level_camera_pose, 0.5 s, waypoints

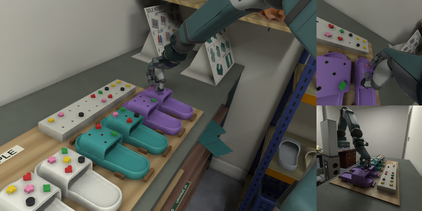R 57 432 865, 6 100 -4, -47 6 88, 14, tips 18 26 106, 17 67 108, 6 43 74. Base. Camera 518, 8 50 86, 99 -16 0
R514608466506600496453506588014t500500500i500500500m500500500 B500500500

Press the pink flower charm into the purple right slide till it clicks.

R514611466507600493453510588014t499500500m500500499
